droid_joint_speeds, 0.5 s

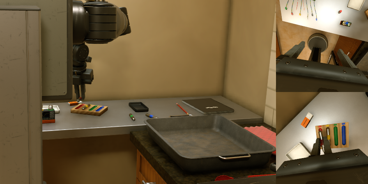R joints 86 26 -103 58 -66 -11 149, 700 -334 65, 27 -13 -95, -44 -90 0, 12. L joints 135 -4 -120 100 -48 39 -163, 457 -8 313, 0 0 -100, 0 -100 0, 110. Torso joints 802. Camera -1141 8 537, 93 -30 -23, -30 -95 4

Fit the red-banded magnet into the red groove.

[-0.03, -0.10, -0.01, -0.20, -0.01, 0.01, 0.09, 1.00, 0.01, 0.00, 0.00, 0.00, 0.00, 0.01, 0.00, 0.00, -0.003]
